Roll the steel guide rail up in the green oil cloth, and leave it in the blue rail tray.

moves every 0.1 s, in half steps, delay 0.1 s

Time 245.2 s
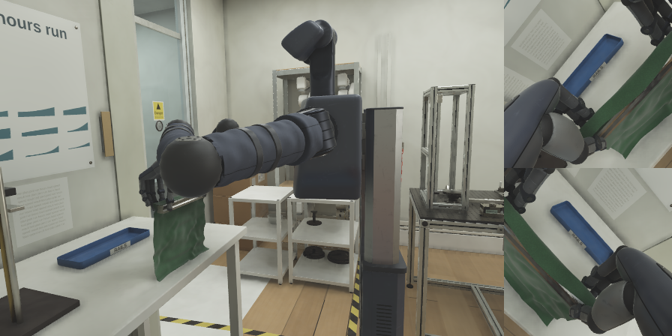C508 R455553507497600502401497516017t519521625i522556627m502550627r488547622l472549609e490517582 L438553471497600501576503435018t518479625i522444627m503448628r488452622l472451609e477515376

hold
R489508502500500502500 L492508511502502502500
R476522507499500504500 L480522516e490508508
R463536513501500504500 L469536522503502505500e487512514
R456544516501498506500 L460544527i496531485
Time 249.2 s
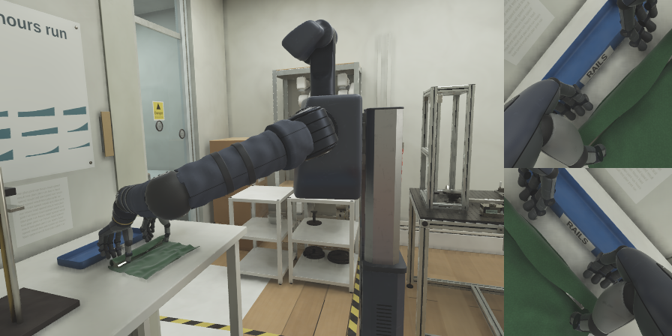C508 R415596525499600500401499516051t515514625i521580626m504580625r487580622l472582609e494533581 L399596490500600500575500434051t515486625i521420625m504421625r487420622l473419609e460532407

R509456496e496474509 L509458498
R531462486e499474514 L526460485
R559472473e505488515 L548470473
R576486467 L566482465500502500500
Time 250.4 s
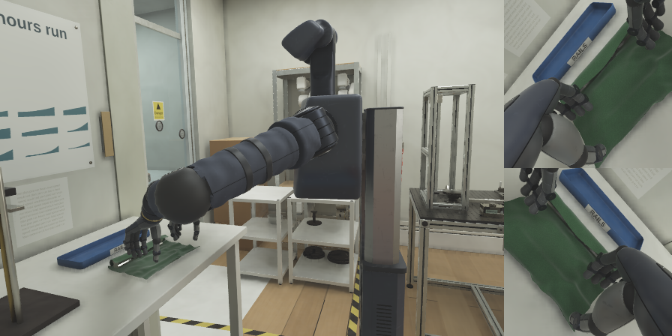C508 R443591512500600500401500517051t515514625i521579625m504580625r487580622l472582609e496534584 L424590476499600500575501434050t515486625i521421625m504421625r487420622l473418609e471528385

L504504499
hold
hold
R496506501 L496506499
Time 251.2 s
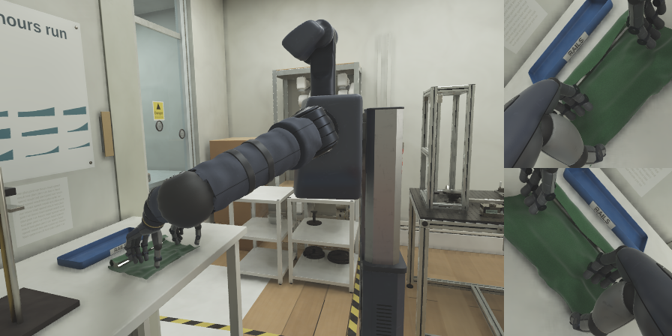C508 R444595511499600500401499517051t515514625i521579625m504580625r487580622l472582609e496536583 L424595475499600501575501434050t515486625i521421625m504421625r487420622l473418609e472530385

R498522502500500502500 L496522499
R500516500 L500516500
R500510500 L502510500
R500506500 L500506500
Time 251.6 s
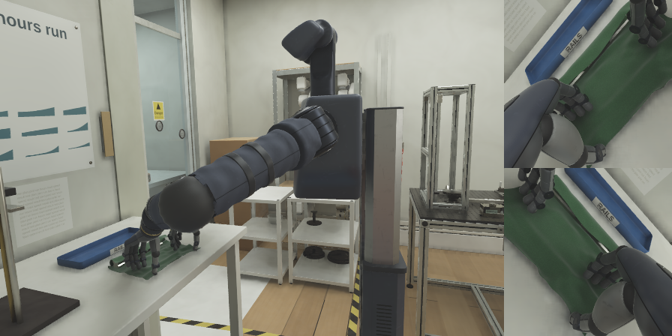C508 R442600512498600500401498516051t515514625i521579625m504580625r487580622l472582609e497539583 L423599475498600501575502434050t515486625i521421625m504421625r487420622l473418609e472532386

L500506500t501500500
hold
hold
R500506502t500505500i500495500m500495500r500495500l500496500 Lt501495500i500505500m500505500r500505500l500504500
R498506502 L498506500
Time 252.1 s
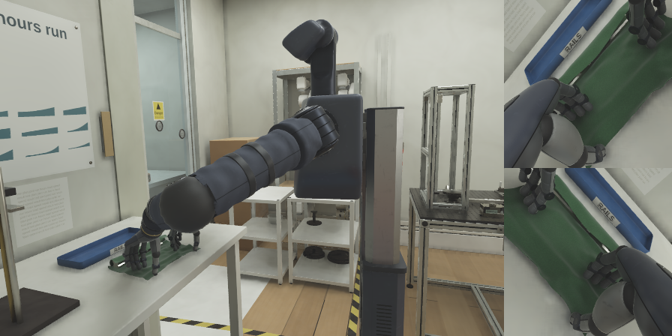C508 R442600512498600500401498516051t515514625i521579625m504580625r487580622l472582609e497539583 L423600475498600501575502434050t514486624i521421625m504421625r487420622l473418609e472532386

R496506501i500495500m500495500r500495500l500496500 L498506502i500505500m500505500r500505500l500504500
R493506503t500505500i500495500m500495500r500495500l500496500 L495506503t501495500i500505500m500505500r500506500l500504500
R493506503i500495500m500495500r500495500l500495500 L493506505i500505500m500505500r500506500l500504500
R493506503t501506500i500495500m500495500r500495500l500496500 L493506505t501494500i500505500m500505500r500506500l500504500
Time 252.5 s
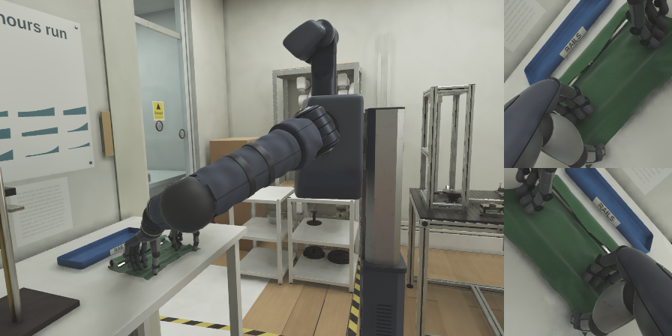C508 R442600511498600500401498516043t514515625i521573625m504573625r487573622l472576609e497539582 L423600475498600501575502434043t514485625i521427625m504427625r487427622l473424609e472532387

R493506503i500495500m500495500r500495500l500495500e496494499 Li500505500m500505500r500506500l500504500
R493506503t501507500i500495500m500495500r500495500l500495500 L495506503t500494500i500505500m500505500r500506500l500505500
R491506502t500507500i500495500m500495500r500495500l500495500 L493506505t500493500i500505500m500505500r500506500l500505500
R491506502t500508499i500495500m500495500r500495500l500495500 Lt500493500i500505500m500505500r500506500l500505500
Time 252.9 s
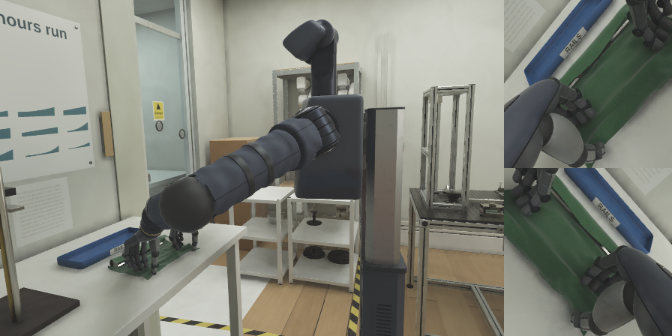C508 R441600512498600500401498516035t515517625i521566625m504566625r487567622l472570609e496538582 L422600476498600501575502434035t515483625i521434625m504434625r487435622l473429609e471533387

R491506502t500508499i500495500m500495500r500495500l500494500 L493506503t501492499i500505500m500505500r500506500l500505500
R493506503t500508500i500495500m500495500r500495500l501494500 L493506503t501491499i500505500m500505500r500506500l500505500
R493504503t500507500i500495500m500495500r500495500l501494500 L493506503t500491499i500505500m500505500r500506500l500505500
R493506503t501507500i500495500m500494500r500495500l500494500 L495504503i500505500m500505500r500506500l500505500
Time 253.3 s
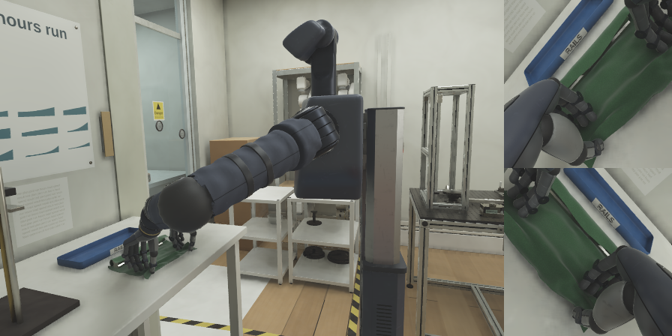C508 R440600512498600500401498516023t514522625i521560625m504560626r487560622l472563609e496538582 L421600477498600501575502434022t515478624i521440625m504440625r487443622l473436609e471533388

R491506502t501509500i500494500m500494500r500495500l500494500 L495504505t500494500i500506500m500505500r500506499l500505500
R493506503t500509500i500494500m500494500r500495500l500494500 L493504505t500494500i500506500m500505500r500506499l500506500
R493506503t500509499i500494499m500494499r500494500l500494500 Lt500494500i500506499m500505500r500505500l500506500
Rt500510499i500494499m500494500r500494500l500494500 Lt500493500i500506499m500505500l500506500
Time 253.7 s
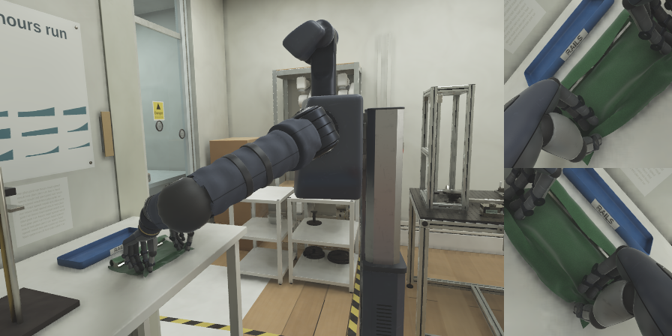C508 R439599512498600500401498516010t515528625i521553626m504553626r487554622l472555610e496537582 L420600477498600501575502434010t515471624i521447626m504446625r487450621l472443609e470533389

Rt500509499i500495499m500495500r500495500 L498504502t500493500i500505499m500505500l500506500
R498504502t500508499 Lt500493500
R498500502500500498500t500506499i500499500m500498499 L495498503498500498500t500492500
R495492503501500496500t501513496i499495498m501496497 L493490503t500491499
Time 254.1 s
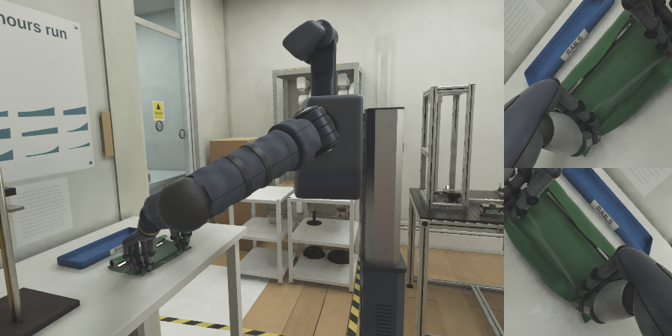C508 R438599512498600500401498516000t515534625i521548625m504548626r487548622l472549610e496537582 L420599478498600501575502434000t515466625i521453625m504452626r487453622l472450610e470533389

R491480504t502520493i499491496m501494497 L489478504498500498500t501494498
R489470506t503525490i498487494m501493496 L489470506t501486495i499506497m500504498
R487466505 L486466507t502478492i498510496m500506497
R484468507 L486468507t503474489i498513494m500507496
